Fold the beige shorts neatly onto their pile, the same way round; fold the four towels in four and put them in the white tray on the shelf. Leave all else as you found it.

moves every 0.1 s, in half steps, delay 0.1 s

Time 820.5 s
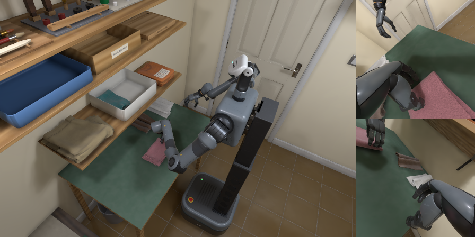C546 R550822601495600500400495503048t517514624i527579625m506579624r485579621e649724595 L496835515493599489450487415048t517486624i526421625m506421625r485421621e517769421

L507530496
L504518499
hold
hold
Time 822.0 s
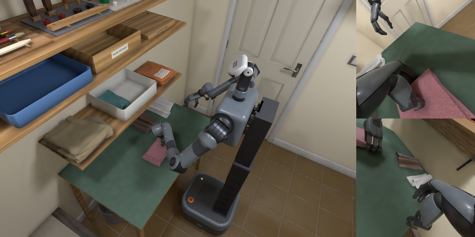C546 R550822601495600500400495503048t517514624i527579625m506579624r485579621e649724595 L497841514493599488450486415049t517486624i526421625m506421625r485421621e519770422

L499504499t501501500
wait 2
Lt500495500i500505500m500505500r500505500
L500504497
L500506497m500505500r500505500
Lt500495500i500505500m500505500r500505500
Li500505500m500505500r500505500
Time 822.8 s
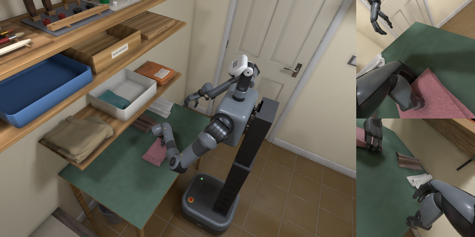C546 R550822601495600500400495503048t517514624i527579625m506579624r485579621e649724595 L497842514493599488450486415043t517484624i526425625m506425625r485425621e519770422

Li500505500m500505500r500505500
Lt500495500i500505500m500505500r500505500
Lt500494500i500505500m500505500r500505500
Lt500499500i500505500m500505500r500505500
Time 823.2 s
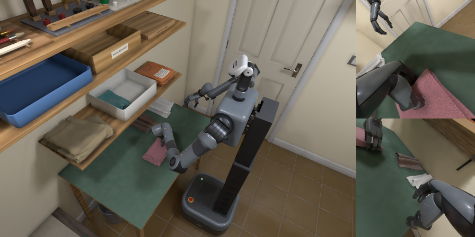C546 R550822601495600500400495503048t517514624i527579625m506579624r485579621e649724595 L497842514493599488450486415037t517484624i526431625m506431625r485431621e519770422

L500506500i500505500m500505500r500505500
Li499505500m500505500r500505500
Li499506500m500505500r500505500
Li499506500m500506500r500505500
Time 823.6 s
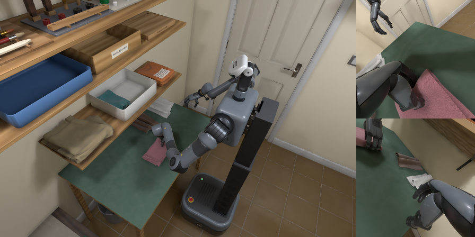C546 R550822601495600500400495503048t517514624i527579625m506579624r485579621e649724595 L497842514493599488450486415032t517485624i525436625m506437625r486437621e519770422

Li499506500m500506500r500505500
Li499507500m500506500r500505500
Li499507500m500506500r500506500
L500504497i499508499m500506499r501506500
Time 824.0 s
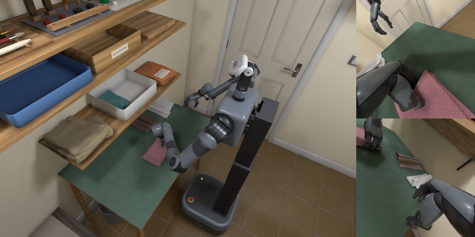C546 R550822601495600500400495503048t517514624i527579625m506579624r485579621e649724595 L497842514493599488450486415026t517485624i524442626m506443625r487443621e519770422

Li499508498m500506499r501506500
L499506499m500506499r501506500
L499506499t501488499i500505498m500502499
Lt502474495i499511496m500504497
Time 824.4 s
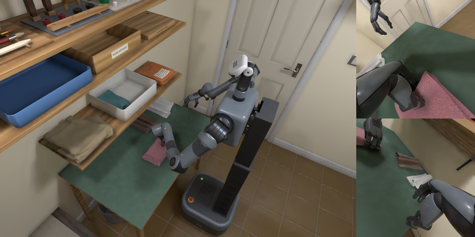C546 R550822601495600500400495503048t517514624i527579625m506579624r485579621e649724595 L497842514493599488450486415020t517485624i524449625m506449625r487450622e519770422

Lt503462489i499517492m500508495
Lt504460487i498520490m500510495
Lt504463487m500510495
Lm500510496
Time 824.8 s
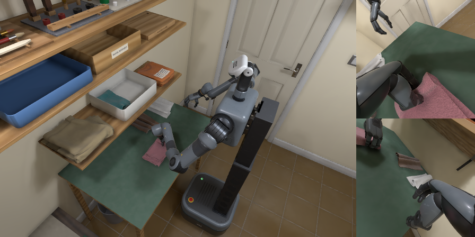C546 R550822601495600500400495503048t517514624i527579625m506579624r485579621e649724595 L497842514493599488450486415009t516477623i524453624m506451624r487452622e519770422

Lt504464487m500511495
Lt504463487
hold
hold
Lt504462486
Lm500511494
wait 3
L496470490503500497500
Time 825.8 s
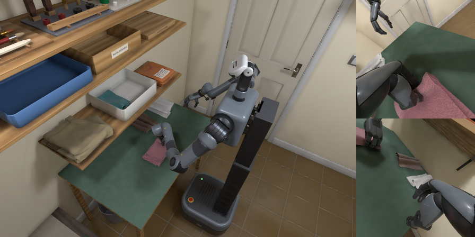C546 R550822601495600500400495503048t517514624i527579625m506579624r485579621e649724595 L497841514493599488450486415008t517476623i524452624m506451625r487452622e519770422

L491442478507498496500
L487428474510498493500
L484426471510496493500i498520490
L478426468509494495500
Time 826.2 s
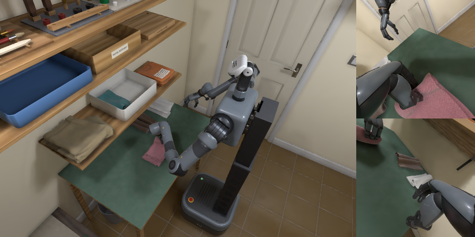C546 R550822601495600500400495503048t517514624i527579625m506579624r485579621e649724595 L495829510496600493451492413007t516475623i524451624m506451625r487452622e518768415

L476430465509494495500
L474430467510494493500
L478430471510494493500
L485428481510490493500
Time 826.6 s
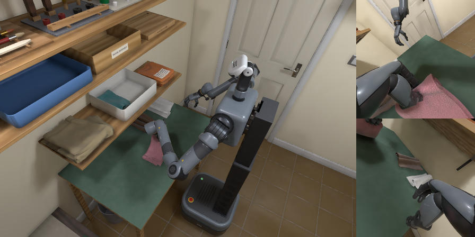C546 R550822601495600500400495503048t517514624i527579625m506579624r485579621e649724595 L490814503500600501455500411007t516475623i524451625m506451625r487452622e517763406

L493428493511484495500
L498428504511480495500
L500428511511476495500
L501428518514472495500
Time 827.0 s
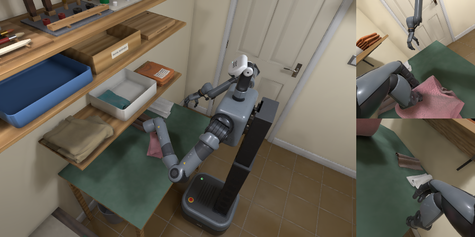C546 R550822601495600500400495503048t517514624i527579625m506579624r485579621e649724595 L488798502503600509467510406007t515474623i524451625m506450626r487452622e518760400

L501428521516472496500
L501432521516472496500
L502436520516472496500r500501499
L504442519516474499500
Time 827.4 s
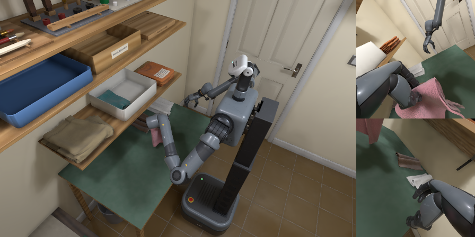C546 R550822601495600500400495503048t517514624i527579625m506579624r485579621e649724595 L488783507503598521488521403007t514474623i524451625m506450626r487451622e521760397

L505446517516474499500e523518501
L507448516516472499500e524522505
L505448517516472502500
L505448517516472502500
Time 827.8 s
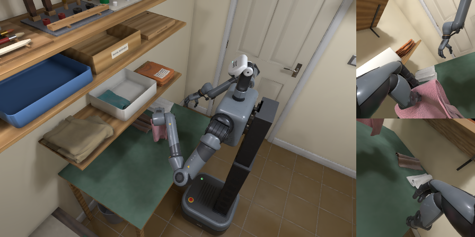C546 R550822601495600500400495503048t517514624i527579625m506579624r485579621e649724595 L489771511498595532507532406007t513473623i524451625m506449626r487451621e525764397

L505446517516472502500
L505444517517474503500t508465487
L504446516517476506500
L504456513514480506500
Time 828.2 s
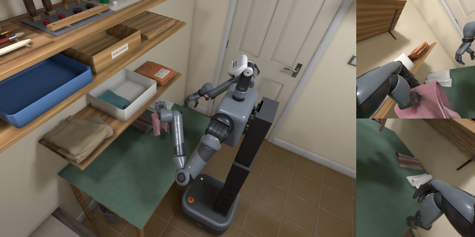C546 R550822601495600500400495503048t517514624i527579625m506579624r485579621e649724595 L490759515488590541524543413007t511473622i524450625m506448627r487451622e528768401

L503468509510484505500
L501474507507488504500e516524532
L501476510507490504500e550554577
L501472510508488503500e593576632
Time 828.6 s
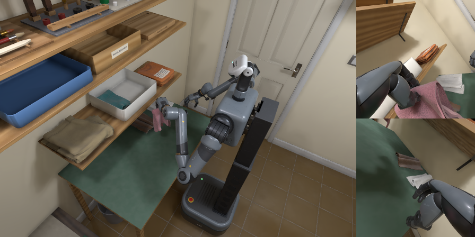C546 R550822601495600500400495503048t517514624i527579625m506579624r485579621e649724595 L490752517480587545532549419006t511472622i524450625m506448627r487450622e531773406

L501466510508484503500e611564657
R501500501 L504462510510482505500e593534638
L502458511511482506500e559510595
L501450513512478507500e514500547
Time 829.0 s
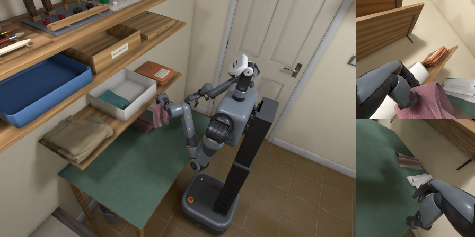C546 R550822601495600500400495503048t517514624i527579625m506579624r485579621e649724595 L490745520473583549540556427006t510472622i524450625m506448627r487450622e550785435

L498440516514474509500e474494513
L497436517514476509500e450490500
L495436521515478510500e438486501
L494436525514480512500e429480503
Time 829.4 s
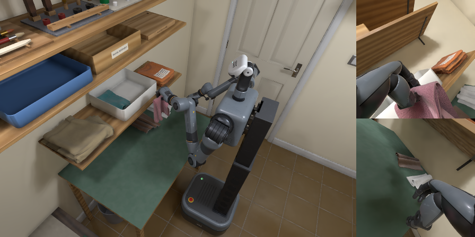C546 R550821601495600500400495503048t517514624i527579625m506579624r485579621e649724595 L489732524459576550548565440006t509471622i524450625m506447627r487450622e547784441

L491434525514482512500m500516491e422472510
L486432526512482513500e417466514
L484432526514482515500e417458517
L482430528514482515500e428454529
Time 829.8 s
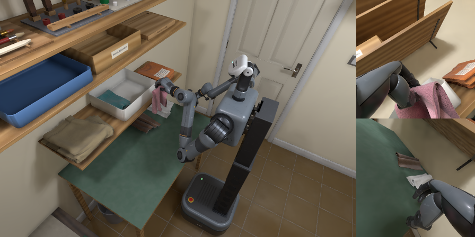C546 R550822601495600500400495503048t517514624i527579625m506579624r485579621e649724595 L486717529445567550549574454006t509471622i524450625m506447628r487449622e530778444

L479428530512482513500e439452538
L476426530512482513500e444446539
L481438526511484512500e459456535
L488466514507490507500e481478521
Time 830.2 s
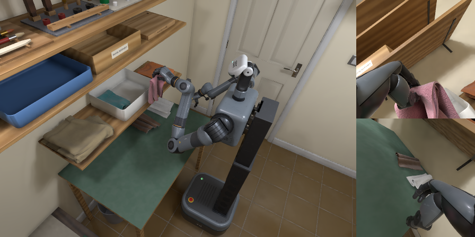C546 R550822601495600500400495503048t517514624i527579625m506579624r485579621e649724595 L481701536433557547546582467006t508471622i524450625m506447628r487449622e516767451

L497490503
hold
hold
hold
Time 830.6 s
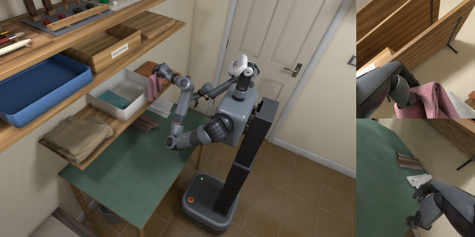C546 R550822601495600500400495503048t517514624i527579625m506579624r485579621e649724595 L480698537430555546546584470005t508470622i524450625m506447628r487449622e513764454

hold
hold
L501500499503500500500
hold
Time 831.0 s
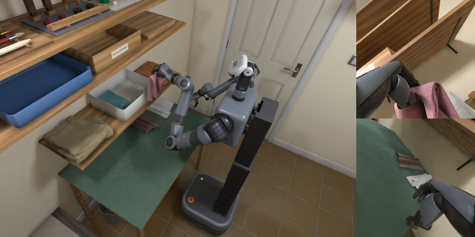C546 R550822601495600500400495503048t517514624i527579625m506579624r485579621e649724595 L480699537430555546546584470005t508470622i524450625m506447628r487449622e513764454

hold
hold
hold
hold
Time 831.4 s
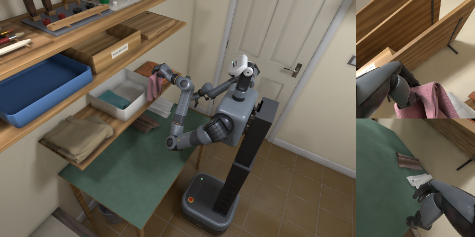C546 R550822601495600500400495503048t517514624i527579625m506579624r485579621e649724595 L480699537431555547546584470005t508470622i524451625m506447628r487449622e514764454

hold
hold
hold
hold
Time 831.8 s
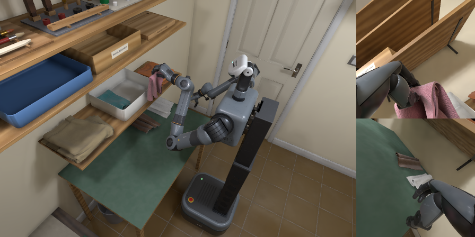C546 R550822601495600500400495503048t517514624i527579625m506579624r485579621e649724595 L480699537431555547546584470005t508470622i524451625m506447628r487449622e514764454

hold
L484488509501498501500
L467476517501496504500
L460472524501496504500
L460476524504496504500
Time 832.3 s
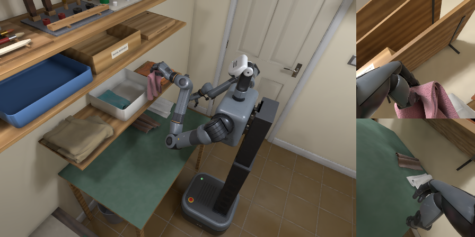C546 R550821601495600500400495503048t517514624i527579625m506579624r485579621e649724595 L476696539429554546545584471005t508470622i524451625m506446628r487449622e512762456

L461480523504494504500
L462484521504494504500
L462490521504496504500
L458494523503496503500e486482505
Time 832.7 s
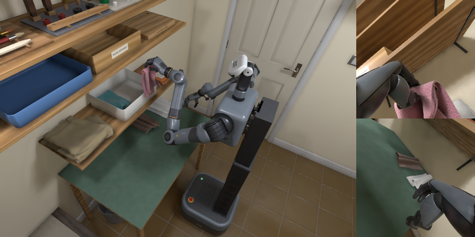C546 R550822601495600500400495503048t517514624i527579625m506579624r485579621e649724595 L468692544426551544545586474005t508470622i524451625m506446628r487449623e510758460

L452498525
L450500528500498500500t512468488
L452502528499500499500
L458504525499500499500
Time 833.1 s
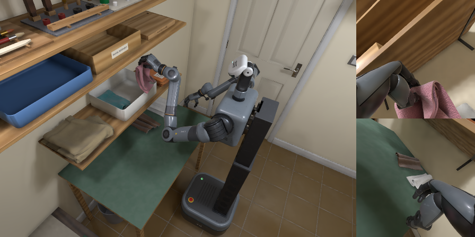C546 R550822601495600500400495503048t517514624i527579625m506579624r485579621e649724595 L457692549425551542545586475005t508470622i524451625m506446628r487449623e507754461

L471512516497500494500e490484501
L487520507495500489500e489486497
L499534499491500484500e494496497
L509544495489502480500e496500493
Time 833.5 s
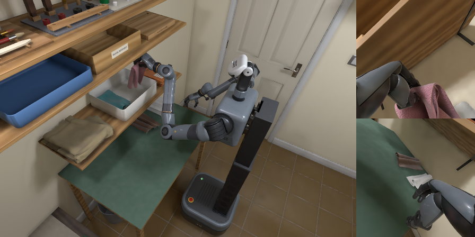C546 R550822601495600500400495503048t517514624i527579625m506579624r485579621e649724595 L451694553428556541549583473005t508470622i524451625m506446628r487449623e505750462

L519542491488500478500e499502493
L527536485488500478500
L535530481488500481500
L535528479488500481500
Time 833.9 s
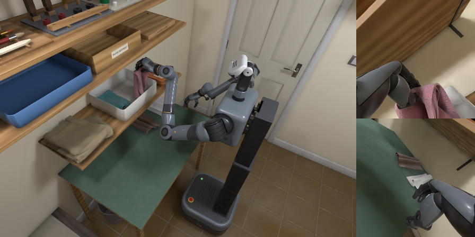C546 R550822601495600500400495503048t517514624i527579625m506579624r485579621e649724595 L455704551438570536561572466006t508471622i524451624m506447628r487449622e505751461

L522530488488500481500
L501534499491500481500e494494500
L484538509491500484500t512466487e489488497
L473538515491500484500e486482497
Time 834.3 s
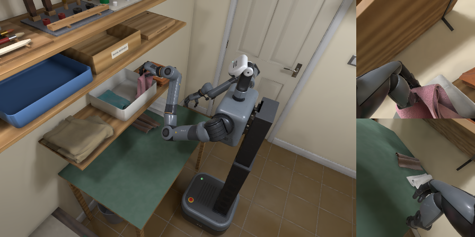C546 R550822601495600500400495503048t517514624i527579625m506579624r485579621e649724595 L460711548448580530570560461006t508472622i524452624m506448627r487449622e506752462

L467534517493500487500e490482501
L465528519495500491500
L462524521496500493500t512465487
L461524523496500493500
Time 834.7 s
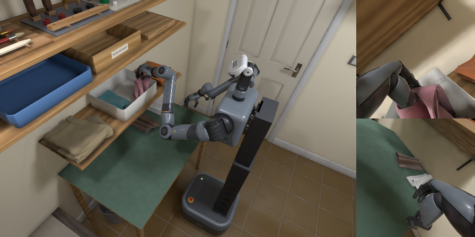C546 R550822601495600500400495503048t517514624i527579625m506579624r485579621e649724595 L453719552456586526575551458006t508472622i523453624m506448627r487450622e504749462

L461526523496500493500
L464526523496500493500
L467528520497500494500
L468528519499500496500
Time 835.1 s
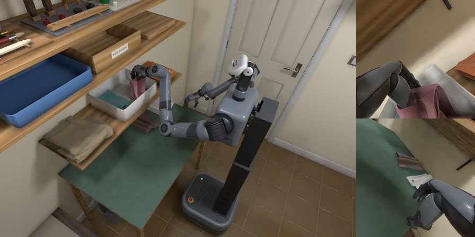C546 R550822601495600500400495503048t517514624i527579625m506579624r485579621e649724595 L445725557461589523578545456006t508473622i523453624m506448627r487450622e503746465

L467532517499500496500
L467532517497500494500
L468532519496500496500e490480504
L471534519497500497500e482474498
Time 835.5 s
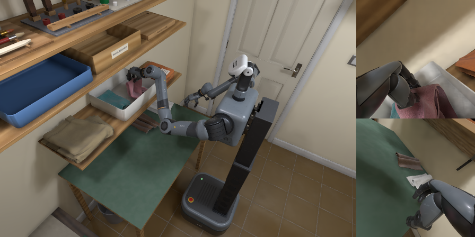C546 R550822601495600500400495503048t517514624i527579625m506579624r485579621e649724595 L438731561465591521579541455006t508473622i523453624m506449627r487450622e503744467

L468534516499498496500
L468534516
L470534517499500499500
L473536517497502497500
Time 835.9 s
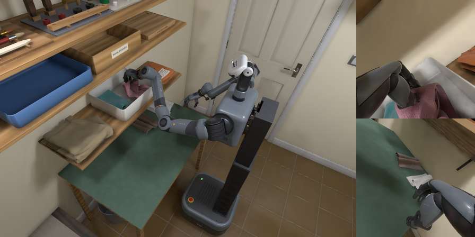C546 R550822601495600500400495503048t517514624i527579625m506579624r485579621e649724595 L431739564467592519581538455006t508473622i523453624m506449626r487450622e502739468

L473536517e497480514
L471534516500500497500e494474511
L470534515e499476520
L473532515499500499500e506480524
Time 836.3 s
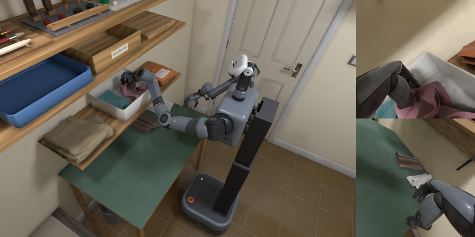C546 R550822601495600500400495503048t517514624i527579625m506579624r485579621e649724595 L425747568469593518581536454006t508473623i523453624m506449626r487450622e502735472

L484522509499500499500
L496508504
hold
hold
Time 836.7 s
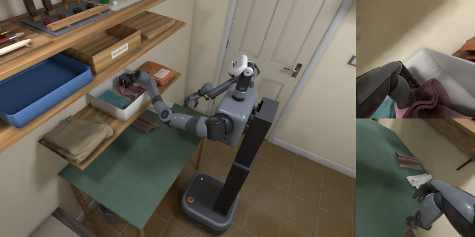C546 R550822601495600500400495503048t517514624i527579625m506579624r485579621e649724595 L422751570470594518582535454006t508473622i523453624m506449626r487450622e503732475

hold
hold
L509480492
L519458485
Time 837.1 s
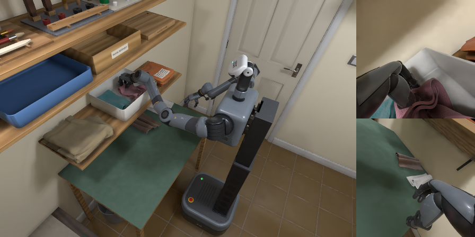C546 R550822601495600500400495503048t517514624i527579625m506579624r485579621e649724595 L422751570470594518582535454006t508473622i523453624m506449626r487450622e503732475

L525450482
L526452481499498499500
L528454480
L529454481499500501500
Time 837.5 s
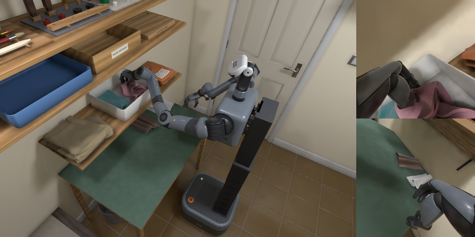C546 R550822601495600500400495503048t517514624i527579625m506579624r485579621e649724595 L426742567470594518582535454005t508473623i523454624m506449626r487450622e500734471

L529456481
L532456481500500500500
L533456480
L533456480500500500500
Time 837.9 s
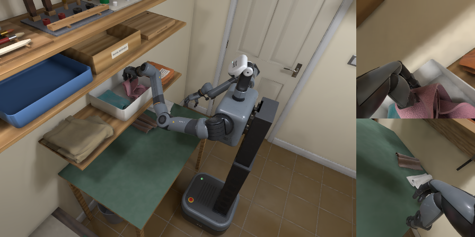C546 R550822601495600500400495503048t517514624i527579625m506579624r485579621e649724595 L433732563469593518581535454005t508473623i523454624m506449626r487450622e499735468

L533458480
L535458481499500501500
L533458480500500503500e492492491
L535458479e493494490
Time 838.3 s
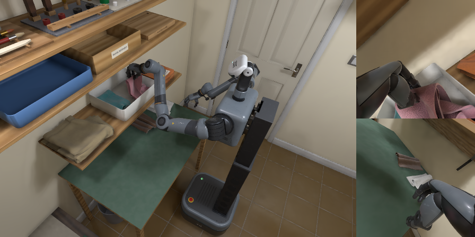C546 R550822601495600500400495503048t517514624i527579625m506579624r485579621e649724595 L440723559468593518581536454005t508473623i523454624m506449626r487450622e498735465

L535460479503500503500e495496491
L535460479503500503500
L533460477501498504500
L532464478
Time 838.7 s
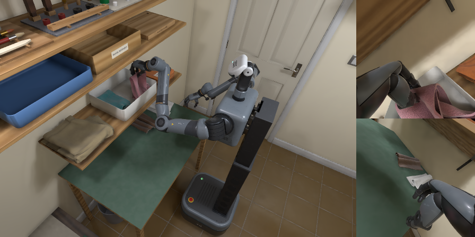C546 R550822601495600500400495503048t517514624i527579625m506579624r485579621e649724595 L447714554466592520580539455005t508473622i523453624m506449626r487450622e497734463

L522478488501500501500
L509492495
hold
L499500501499500499500
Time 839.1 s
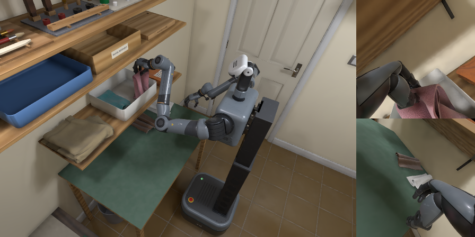C546 R550822601495600500400495503048t517514624i527579625m506579624r485579621e649724595 L452709551464591521579541455005t508473622i523453624m506449626r487450622e497734462

L500500500
hold
hold
hold
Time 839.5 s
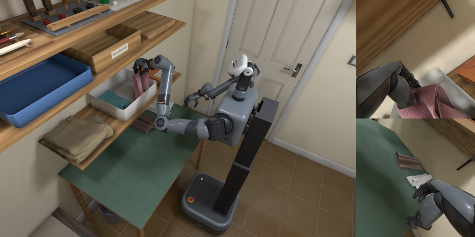C546 R550822601495600500400495503048t517514624i527579625m506579624r485579621e649724595 L452709551465591520580541455005t508473622i523453624m506449626r487450622e497734463

hold
hold
hold
hold
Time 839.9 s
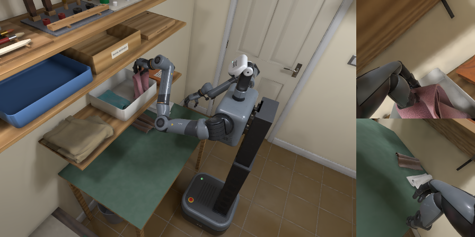C546 R550822601495600500400495503048t517514624i527579625m506579624r485579621e649724595 L452709551465591520580541455005t508473622i523453624m506449626r487450622e497734463

hold
hold
hold
hold
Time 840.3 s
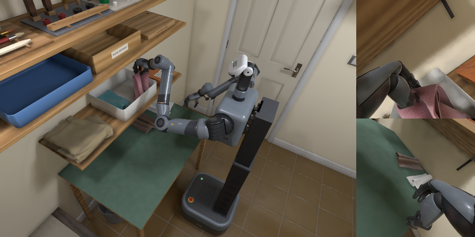C546 R550822601495600500400495503048t517514624i527579625m506579624r485579621e649724595 L452709551465591520580541455005t508473622i523453624m506449626r487450622e497734463

hold
hold
hold
hold
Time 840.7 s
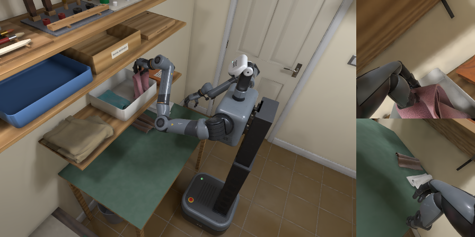C546 R550822601495600500400495503048t517514624i527579625m506579624r485579621e649724595 L452709551465591520580541455005t508473622i523453624m506449626r487450622e497734463

L500498500501500501500
L504488499505500511500
L507478496512500522500
L510472493515500527500
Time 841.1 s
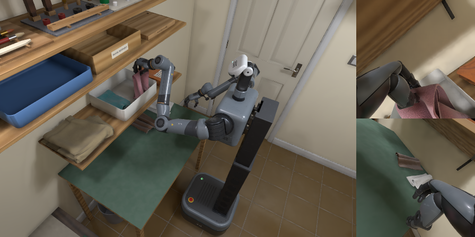C546 R550822601495600500400495503048t517514624i527579625m506579624r485579621e649724595 L452708551462590521578544456005t508473622i523453624m506449627r487450622e496734462

L510470490516500529500
L512470492517500527500
L513470493517500527500
L513468491516500529500
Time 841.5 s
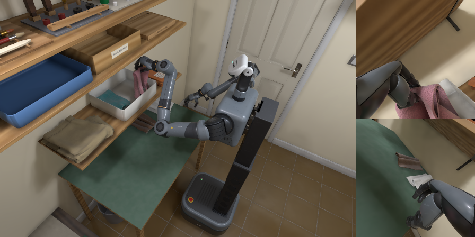C546 R550822601495600500400495503048t517514624i527579625m506579624r485579621e649724595 L453701550444577531567564462005t508472622i524452624m506448627r487450622e496738457

L516464491516500529500
L520464489517500527500e497508476
L525468485516500526500
L532476481509500519500
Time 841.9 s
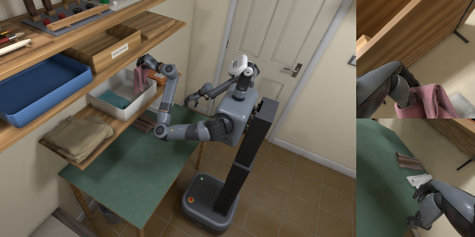C546 R550822601495600500400495503048t517514624i527579625m506579624r485579621e649724595 L456693549430560539552580471005t508471622i524452624m506447628r487450622e496741452

L540482476507500510500
L553488469
L564492462
L569498460496500496500e501506499
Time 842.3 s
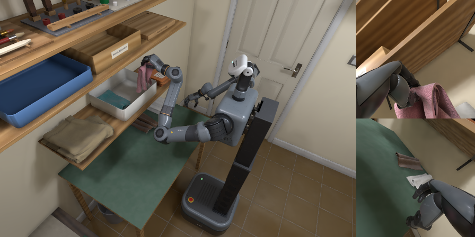C546 R550822601495600500400495503048t517514624i527579625m506579624r485579621e649724595 L465689544425551542544586475005t508471622i524451624m506447628r487449622e496743450

L569504460492500488500e501500507
L561510465491500484500
L548516472489500483500
L526526487485500478500
